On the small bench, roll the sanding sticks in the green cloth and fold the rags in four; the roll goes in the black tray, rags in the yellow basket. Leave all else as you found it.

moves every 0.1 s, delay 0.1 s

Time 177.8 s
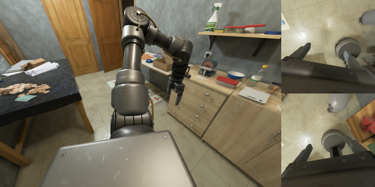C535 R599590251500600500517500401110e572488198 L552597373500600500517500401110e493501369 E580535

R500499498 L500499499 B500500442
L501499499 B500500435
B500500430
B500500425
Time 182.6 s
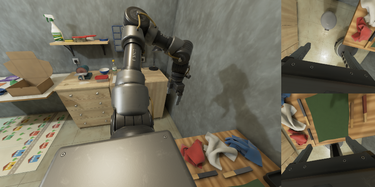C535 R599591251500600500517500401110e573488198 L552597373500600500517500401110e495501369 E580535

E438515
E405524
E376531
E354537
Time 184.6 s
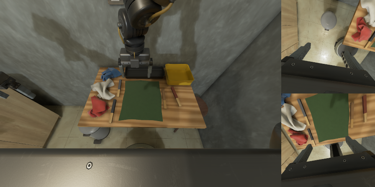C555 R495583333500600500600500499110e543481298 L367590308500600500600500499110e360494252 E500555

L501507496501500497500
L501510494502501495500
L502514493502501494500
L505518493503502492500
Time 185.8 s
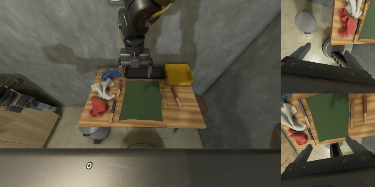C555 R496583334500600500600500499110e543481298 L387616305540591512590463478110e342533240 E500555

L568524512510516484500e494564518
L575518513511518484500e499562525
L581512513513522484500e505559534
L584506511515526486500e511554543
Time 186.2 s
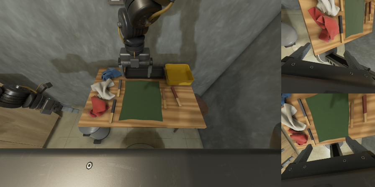C555 R496583334500600500600500499110e543481298 L412624309559580512575451455110e341552246 E500555

L583499508517530489500e517546552
L580494504519532491500e522536557
L578490500520534493500e527527562
L575487494521535494500e532517565
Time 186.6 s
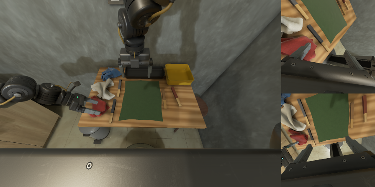C555 R496583333500600500600500499110e543481298 L445623312573568501541458419110e347571265 E500555

L570486489522536496500e536506566
L564487485524537498500e541495567
L554488482524537500500e543483564
L541492482524537503500e543476558
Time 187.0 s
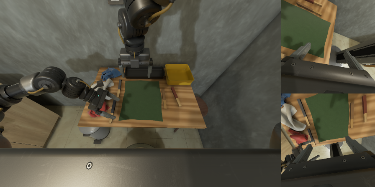C555 R495584333500600500600500499110e543481298 L472618307573567485493485401110e361575291 E500555

L521498488525537506500e539466548
L501503497526536509500e531458536
L488505504526534511500e526456527
L482505508524533512500e525455522
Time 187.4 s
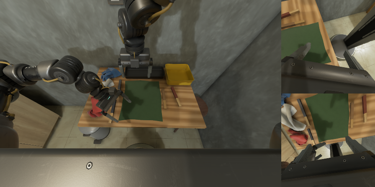C555 R495583333500600500600500499110e543481298 L478618303556580477445515418110e377562311 E500555

L479503511522532513500e523454519
L477501514519530513500e524455513
L476498516517528513500e523457509
L475497516515525513500e520460506
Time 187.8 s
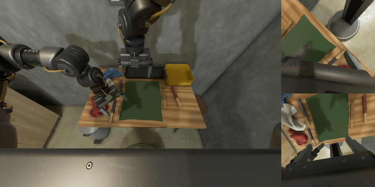C555 R495583333500600500600500499110e543481298 L468619309530594484411521459110e388541319 E500555

L476495516513523513500e519461504
L477494515511520512500e517467502
L480493514509517511500e515472501
L482492513507514510500e512476500
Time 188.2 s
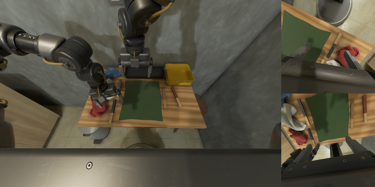C555 R495583334500600500600500499110e543481298 L460617315512599493402511486110e394530320 E500555

L485493510505511508500e511479498
L487494508504508506500e508483497
L492496505503505504500
L496497503502503503500
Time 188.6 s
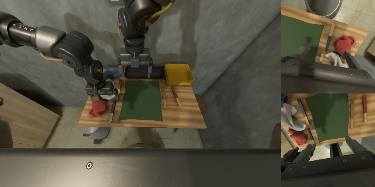C555 R495583333500600500600500499110e543481298 L455614319502600499400502501110e397521319 E500555

hold
hold
L500500500
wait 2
R500500500500501500500
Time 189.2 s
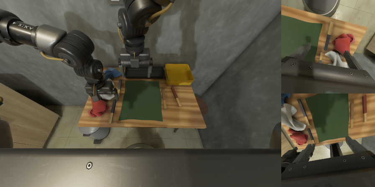C555 R495583333500600500600500499110e543481298 L454614319500600500400500503110e399520319 E500555

R501501501500503500500
R502502502500507501500
R504503503500512501500
R506504503500517502500 L500500500
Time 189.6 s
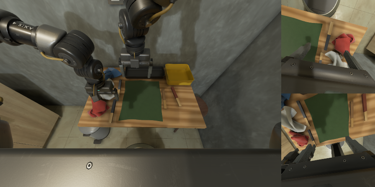C555 R496584334499600500600501493110e544482298 L454614319500600500400500503110e399520319 E500555

R507506504499522502500
R509508506499527502500
R511509507499531502500
R513511507499535502500
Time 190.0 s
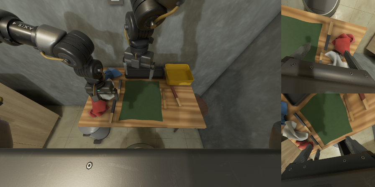C555 R499586336497600500592503462110e548484302 L454614319500600500400500503110e399520319 E500555

R515512508499539502500
R517514508498542502500e525517519
R519515508498544502500e527519519
R521516508497546502500e528521518
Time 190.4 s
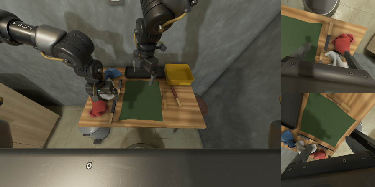C555 R505592339494600500559504420110e557489308 L454614319500600500400500503110e399520319 E500555

R523518508497548501500e527521517
R525519508497549500500e528523516
R526519507497550500500e527523515
R527520506497549500500e528524513
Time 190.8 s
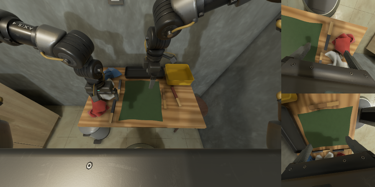C555 R516600343493600500489500401110e571500317 L454614319500600500400500503110e398520319 E500555

R528520505497549499500e528523511
R529520503497547499500e527525510
R528519502497545499500e526524508
R527519501498542498500e523524507
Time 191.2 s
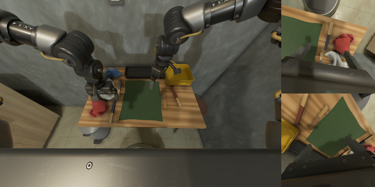C555 R525607344494600501437497423110e579507320 L454614319500600500400500503110e398520319 E500555

R526519500498540498500e521523505
R525517499498537498500e520519503
R523515499499534498500e519518502
R521513498499529497500e516516502
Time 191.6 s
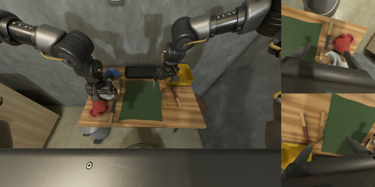C555 R537614344497600501404497472110e590518322 L454614319500600500400500503110e398520319 E500555

R518511498499524498500e512516502
R514509499499519498500
R511507499500515499500
R507504499500510499500
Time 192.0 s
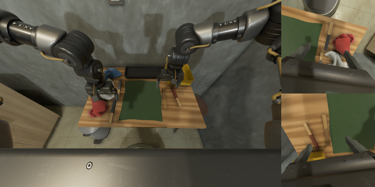C555 R543618343499600500400499500110e595523322 L454614319500600500400500503110e398520319 E500555

R504502499
hold
R500500500500500500500
hold
hold
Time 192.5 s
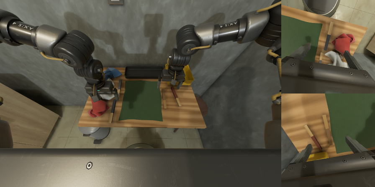C555 R544619343500600500400500504110e595523322 L454614319500600500400500503110e399520319 E500555

R500503500500500500460 L500505500500500500460
R500507499500500500460 L500511499500500500460
R500513499500500500460 L500521499500500500460
R500517500500500500460 L500529500500500500460
R500521500500500500460 L500535500500500500460
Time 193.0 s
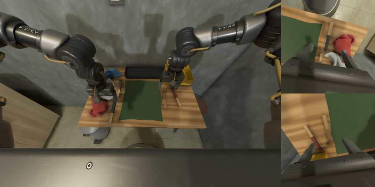C555 R544621343500600500400500504083e595525323 L454618319500600500400500503085e399523321 E500555

R499522500500500500467 L500537500500500500466
R499522500 L499538500e504530508
R500522500 L499537500e502530506
R500522499 L499535499e503527505
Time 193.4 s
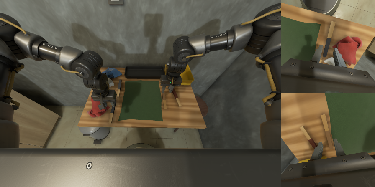C555 R544630343500600500400500504036e594531325 L454633319500600500400500503036e401536324 E500555

R500523499 L500532499
R499522499 L500526500
R500522500 L500521499
R500520500 L500514500
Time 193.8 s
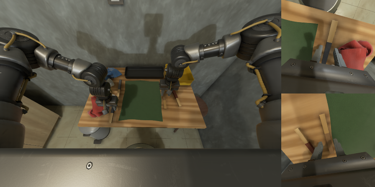C555 R544639343500600500400500504036e593538326 L454645319500600500400500503036e402546326 E500555

R500519500 L500509500
R500516499 L500506500
R500512500 L500506500
R500508500 L500506500
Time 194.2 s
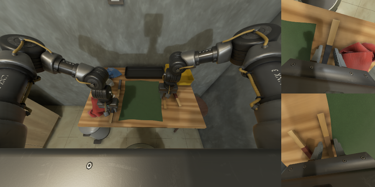C555 R543647343500600500400500505036e592544327 L454650319500600500400500503036e402550326 E500555

R500505500 L500505500
L500504499
hold
hold
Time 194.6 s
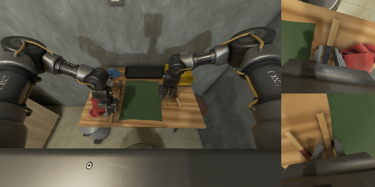C555 R544649343500600500400500504036e592546328 L453651319500600500400500503036e402551327 E500555

R499500500500500500464 L500501499500500500464
L500499499
L500498499
hold
hold
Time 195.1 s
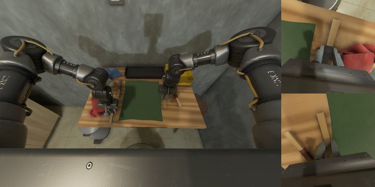C555 R543649343500600500400500504019e592546328 L454651319500600500400500503021e402551326 E500555

hold
hold
R500494500 L500493500
R500488500 L500485500
R501481499500503500500 L501471500
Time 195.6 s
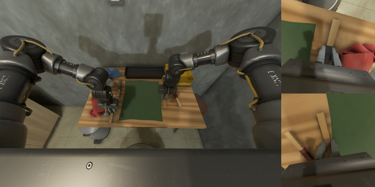C555 R543649343500600500400500504019e592545327 L454650319500600500400500503019e402550326 E500555

R501478498500507500500 L502462500500498500500
R501481498500511500500 L507462502500493500500e504467498
R501487498500514500500e503491498 L514470504499487500500e512473501
R502493498500515500500e501495499 L519483505499483500500
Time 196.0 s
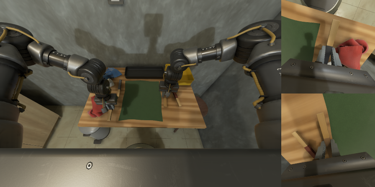C555 R544641343500600500401500512019e594540327 L455637319500600501400500499019e402540326 E500555

R502495498500516500500 L520492506500482500500
R502497497500515500500 L519499505500482500500
R501497497500515500500 L519500506500482500500
R501497498500515500500 L520501505500482500500
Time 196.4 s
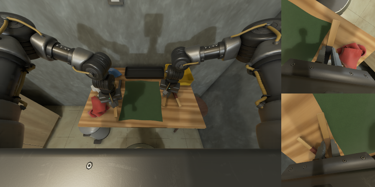C555 R544639342500600500406500533019e595539326 L462633321500600500403500475019e409536327 E500555

R501497498499516500500 L520501505500482500500
R502498498499516500500 L519500506500482500500
R501498498500515500500 L519500506500481500500
R501498497500515500500 L520500506500481500500
